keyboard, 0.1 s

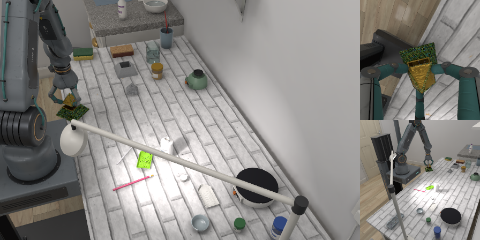R -409 943 1105, 0 100 0, 95 0 32, 51, tips 0 -34 136, 29 17 135, -29 16 135. Camera 1003, 3 68 73, 100 -4 0

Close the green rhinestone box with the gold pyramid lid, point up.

> a1 f3 x15
